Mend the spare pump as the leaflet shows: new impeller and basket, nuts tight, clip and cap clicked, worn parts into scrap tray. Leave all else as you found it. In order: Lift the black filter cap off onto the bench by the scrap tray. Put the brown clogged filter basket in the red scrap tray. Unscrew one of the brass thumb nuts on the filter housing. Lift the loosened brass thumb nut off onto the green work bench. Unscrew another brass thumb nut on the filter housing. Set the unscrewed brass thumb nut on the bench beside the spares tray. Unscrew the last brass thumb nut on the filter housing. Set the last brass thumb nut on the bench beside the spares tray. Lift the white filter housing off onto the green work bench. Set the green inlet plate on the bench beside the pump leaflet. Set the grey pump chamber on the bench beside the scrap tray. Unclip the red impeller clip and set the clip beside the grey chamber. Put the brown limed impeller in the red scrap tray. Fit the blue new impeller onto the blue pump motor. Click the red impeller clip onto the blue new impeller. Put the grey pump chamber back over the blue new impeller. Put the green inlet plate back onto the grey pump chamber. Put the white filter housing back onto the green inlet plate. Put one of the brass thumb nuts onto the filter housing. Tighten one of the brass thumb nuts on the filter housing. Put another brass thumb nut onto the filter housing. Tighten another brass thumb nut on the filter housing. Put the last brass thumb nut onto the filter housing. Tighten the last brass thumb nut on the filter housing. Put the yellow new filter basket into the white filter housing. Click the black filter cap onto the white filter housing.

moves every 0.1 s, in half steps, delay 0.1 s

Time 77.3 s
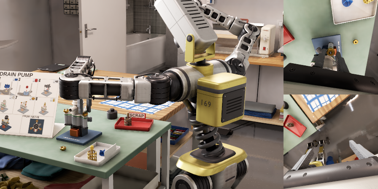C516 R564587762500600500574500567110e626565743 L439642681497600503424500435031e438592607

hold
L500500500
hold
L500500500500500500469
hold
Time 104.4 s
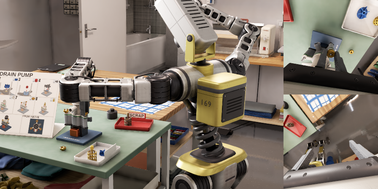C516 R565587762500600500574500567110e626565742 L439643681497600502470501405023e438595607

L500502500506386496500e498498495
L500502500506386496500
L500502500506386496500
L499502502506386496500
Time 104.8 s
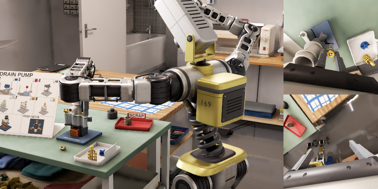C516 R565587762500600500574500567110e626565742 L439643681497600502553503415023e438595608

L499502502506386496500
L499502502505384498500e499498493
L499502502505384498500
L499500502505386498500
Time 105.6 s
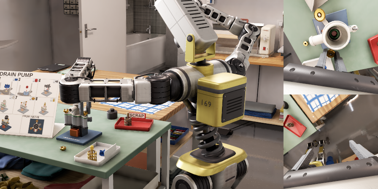C516 R565587762500600500574500567110e626565742 L439643681497600503576500566023e438596607

L497500501504386495500
L497500501504410497500
L497500501503456499500
L497500501503490499510
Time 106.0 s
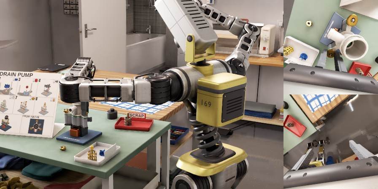C516 R565587762500600500574500567110e626565742 L439643681497600502514498599023e438595608

L497500501503500499508
hold
hold
L500500500502524501500
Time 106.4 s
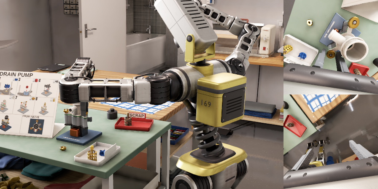C516 R564587762500600500574500567110e626565742 L438643681497600503512497599031e438596607

L500500500499566502500
L500500500498594504500
L502500501498602504500
L500500500498604504500
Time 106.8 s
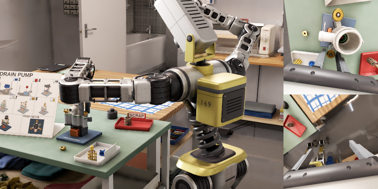C516 R564587762500600500574500567110e626565742 L438643681497600504560499580031e438596607

L500500500496604503500e497492501
L500500500496602505500
L500500500498604504500
L500500500499580502500
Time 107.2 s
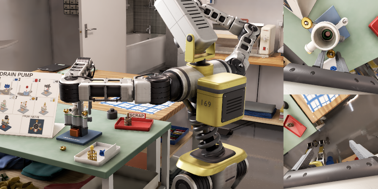C516 R564587762500600500574500567110e626565742 L439643681497600503597502524031e438595607

L500500500499538502500
hold
L500500500
hold
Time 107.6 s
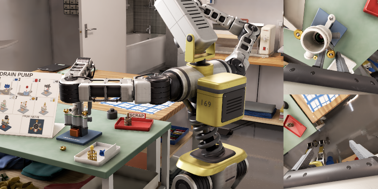C516 R564587762500600500574500567110e626565742 L439643681497600503599503487031e438595607

L500500500500500500469
hold
hold
hold
L497500501501476498500
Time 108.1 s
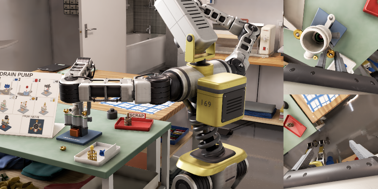C516 R564587762500600500574500567110e626565742 L439643681497600503599503487023e438595607

L497498501501436498500
L497498501503410499500
L497498501504400497500
L497498501504398497500
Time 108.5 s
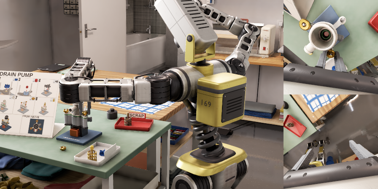C516 R564587762500600500574500567110e626565742 L439643681497600503596502527023e438596607

L497496501504398497500e498494499
L497496501504398497500
L497496501504398495500
L497496501506398496500
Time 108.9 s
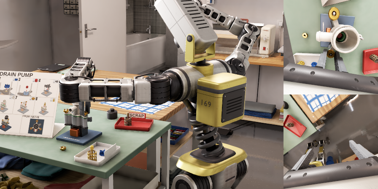C516 R564587762500600500574500567110e626565742 L439643681497600503559499580023e438595607

L497494501505398498500
L497494501505398498500
L497494501506398496500
L498498499504398495500e499494497
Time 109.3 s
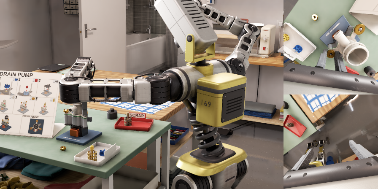C516 R564587762500600500574500567110e626565742 L439642681497600503478496597023e438596607

L498498499502398496500
L498498499501422498500
L499500502500464500500
L499500502500490500500
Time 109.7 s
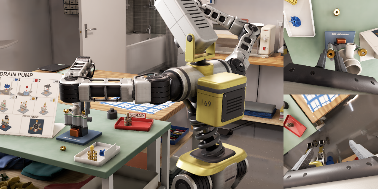C516 R565587762500600500574500567110e626565742 L439642681498600504420496560023e438595607

hold
hold
L498476499
L498450499
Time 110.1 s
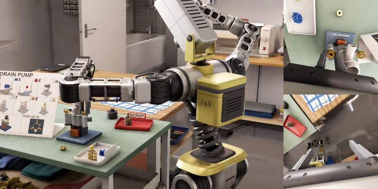C516 R564587762500600500574500567110e626565742 L439642681498600503417496556023e438595607

L500430500
L502426496500506500500
L498434477497532496500
L494456453494560495500
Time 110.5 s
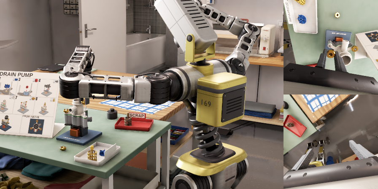C516 R564587762500600500574500567110e626565742 L438628680497600504418496558023e438590608

L489506437495572496500
L489552432496574498500
L488576434497572501500
L488580438499572502500
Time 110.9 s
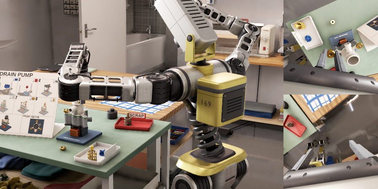C516 R564587762500600500574500567110e626565742 L437628668501600501456500590023e439592598

L491586446500574500500
L492590458500574500500
L494588471500574500500
L495580478500568500500
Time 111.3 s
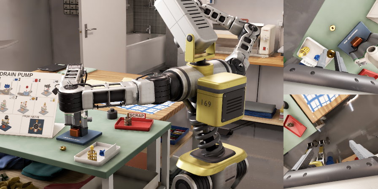C516 R564587762500600500574500567110e626565742 L434647656501600500510500599023e441598585

L497572487502542501500e505510485
L500564496e502508496
L500556500
L500550500499500502500
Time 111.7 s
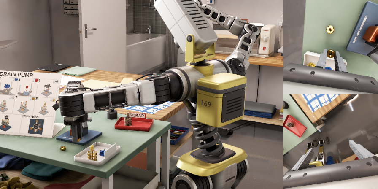C516 R564587762500600500574500567110e626565742 L434664653501600500542500591023e443601582

L500540500
L500528500500500500500
L500514500
hold
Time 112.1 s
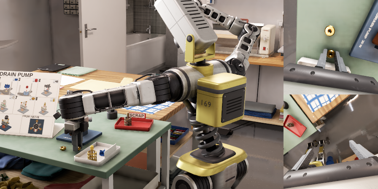C516 R564587762500600500574500567110e626565742 L434673653500600500542500591023e442603583

hold
L500500500500500500517
hold
hold
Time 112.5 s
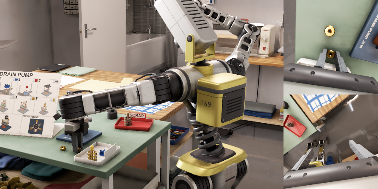C516 R564587762500600500574500567110e626565742 L434673653500600500542500591040e442603583

hold
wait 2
L500476500
L500450500
L502432501
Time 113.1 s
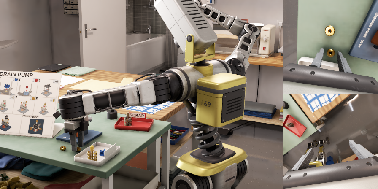C516 R564587762500600500574500567110e626565742 L434670653500600500542500591040e442603583

L501422503500508500491
L497422505500544500500
L495426511500584500500
L492420516498602499500
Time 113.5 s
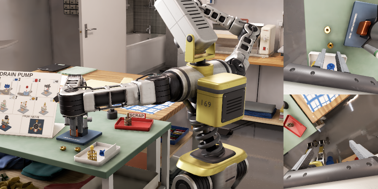C516 R564587762500600500574500567110e626565742 L433653654500600500561500579031e442599582

Re500498500 L489414523498604499500e489474530
L484418537501604498500e489474541
L478428549500606500500e486476560
L472442562500606500500
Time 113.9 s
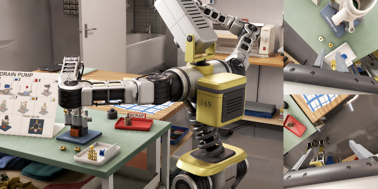C516 R564587762500600500574500567110e626565742 L431635660500600500599500512031e440594588

L467452573500606500500
L466466579500606500500
L464476583500606500500
L465482581502606501500
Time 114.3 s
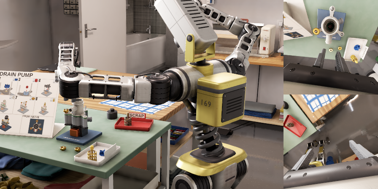C516 R564587762500600500574500567110e626565742 L423626677501600500578499437031e438590606

L466488574502604501500
L473504556502604501500
L482518536501598503500
L490518515501562503500
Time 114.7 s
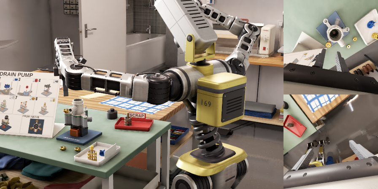C516 R564587762500600500574500567110e626565742 L417624691501600500510500401031e440588624

L496508505502522501500
hold
hold
L502524501500500496500
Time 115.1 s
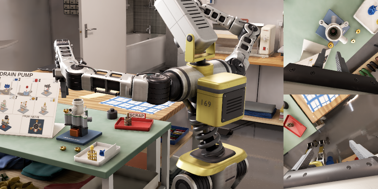C516 R564587762500600500574500567110e626565742 L416626692500600500492500400031e441588626

L504548502497500492500
L502564501499500493500
L500566500
L499556497
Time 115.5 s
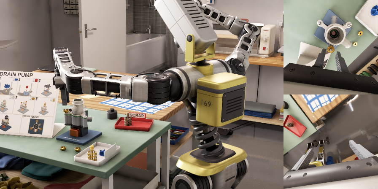C516 R564587762500600500574500567110e626565742 L417637692505600500492500400031e441592627

L500538500
L500520500
hold
hold
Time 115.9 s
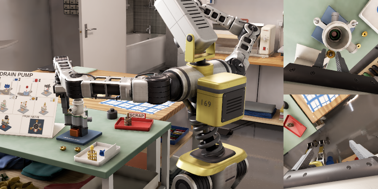C516 R564587762500600500574500567110e626565742 L417644692505600500492500400031e440597625

hold
L500498500500500500469
hold
hold
hold
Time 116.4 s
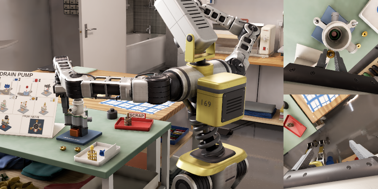C516 R564587762500600500574500567110e626565742 L417644692505600500492500400023e440597625

L500500500497476501500
L500500500497434501500
L500500500496406500500
L500500500493396501500
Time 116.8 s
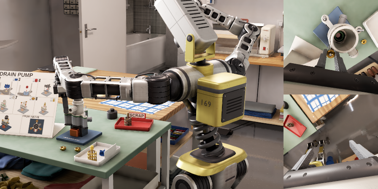C516 R564587762500600500574500567110e626565742 L417644692505600501524500403023e440597625

L500500500491394500500
L500500500492396498500
L500500500494396499500e500494504
L500500500494396499500
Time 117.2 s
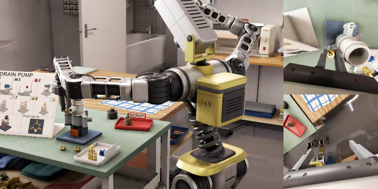C516 R564587762500600500574500567110e626565742 L417644692504600501580497441023e440597625

L500500500494394499500
L500500500494394499500
L500500500495396497500
L500500500495396497500
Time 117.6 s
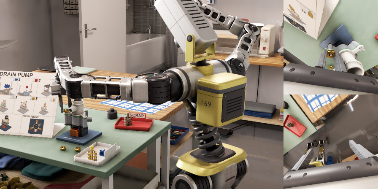C516 R565587762500600500574500567110e626565742 L417644692503600500597497526023e440597625

L500498500495394497500
L500498500494394499500
L500498500496396500500
L500498500496396500500
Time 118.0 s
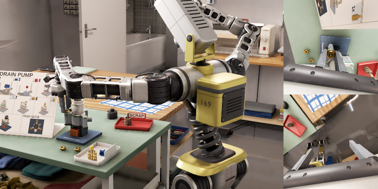C516 R564587762500600500574500567110e626565742 L417644692504600500558498582023e440597625

L500498500496396500500
L500498500493396501500
L500500500493394501500
L500500500493394501500
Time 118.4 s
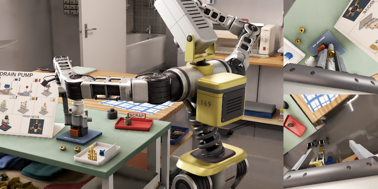C516 R564587762500600500574500567110e626565742 L417644692504600500473501596023e440597625

L500500500494420499500
L500500500496462498500
L500500500496490498510
L500500500498498499508
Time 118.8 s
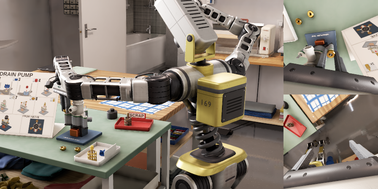C516 R564587762500600500574500567110e626565742 L417644692504600501433502574023e440598625

hold
hold
L500500500498528499500
L500500500503572499500
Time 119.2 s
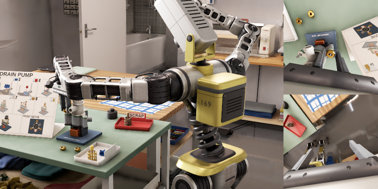C516 R564587762500600500574500567110e626565742 L417644692504600500434503575031e440598625

L500500500505602498500
L501500498504612500500
L500492500504614500500
L500476500504614500500
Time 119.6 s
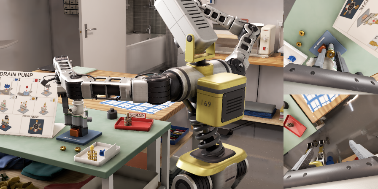C516 R564587762500600500574500567110e626565742 L417643692504600500503500600031e440597626

L500472500505612498500
L502484501507612499500
L499498502507614499500
L497502501504614500500
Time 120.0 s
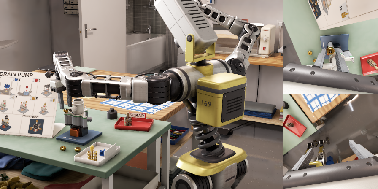C516 R564587762500600500574500567110e626565742 L417639692505600500578496563031e440595626

L497500501504612500500
L498498499504612500500
L500500500505614498500
L503500499505614498500
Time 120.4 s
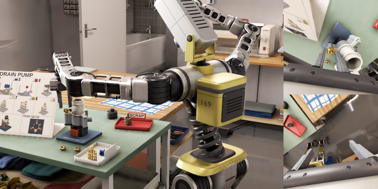C516 R564587762500600500574500567110e626565742 L416639692504600499598496483031e441595626

L504500500507612499500
L502500501507612499500
L500510500504614500500
L500526500504614500500
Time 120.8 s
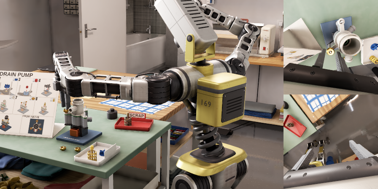C516 R564587762500600500574500567110e626565742 L417639692505600500560497420031e440595626

L500528500504612500500
L498514499504612500500
L500502500505614498500
L500498500505614498500
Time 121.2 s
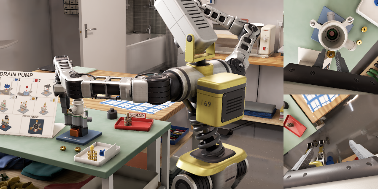C516 R564587762500600500574500567110e626565742 L417644692504600499469501405031e440597626

L500498500504586500500
L500500500502542501500
hold
hold
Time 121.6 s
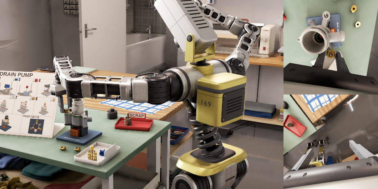C516 R564587762500600500574500567110e626565742 L417644692504600499426503433031e440596625

hold
L500500500500498500469
hold
hold
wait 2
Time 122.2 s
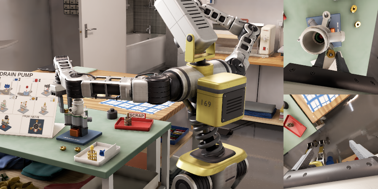C516 R564587762500600500574500567110e626565742 L417644692504600499427503432031e440596626

hold
hold
hold
L500500500500476500500
L500500500498430499500
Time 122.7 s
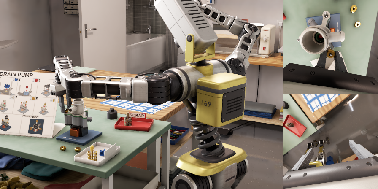C516 R564587762500600500574500567110e626565742 L417644692504600499427502432023e440596626

L500500500496398500500
L500500500494388499500
L500500500494386499500e500494500
L500500500493386501500
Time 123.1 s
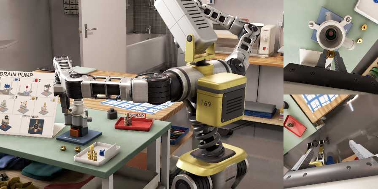C516 R564587762500600500574500567110e626565742 L417644692505600500484501401023e440597625

L500500500493388501500
L500500500493388501500
L500500500494386499500
L500500500492386498500
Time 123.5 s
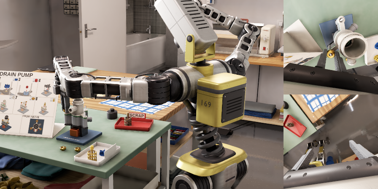C516 R564587762500600500574500567110e626565742 L417644692504600501564498423023e440596625

L500500500492386498500
L500500500492386498500
L500500500492388498500
L500500500495388497500
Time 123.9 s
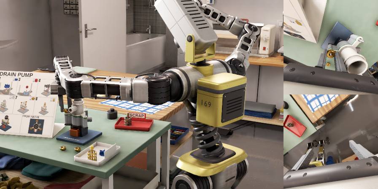C516 R564587762500600500574500567110e626565742 L417644692504600500600496499023e440597625

L500500500495386497500
L500500500494386499500
L500500500494386499500
L500500500496386500500
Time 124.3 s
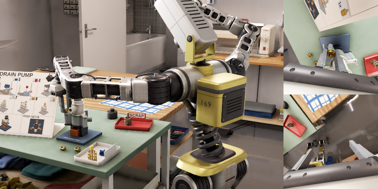C516 R564587762500600500574500567110e626565742 L417643692504600500566497575023e440597625

L500500500496388500500
L500500500493388501500
L500500500493386501500
L500500500493386501500
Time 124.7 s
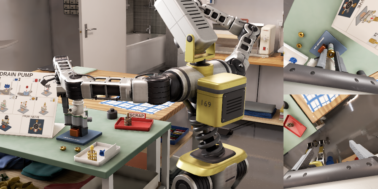C516 R564587762500600500574500567110e626565742 L417643692505600501487500599023e440597625

L500500500494412499500
L500500500495458497500
L500500500496490498510
L500500500496500498508
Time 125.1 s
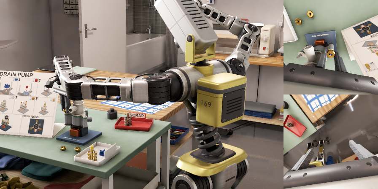C516 R565587762500600500574500567110e626565742 L417643692504600501432502573023e440598625

hold
hold
L500500500501526498500
L500500500504572500500
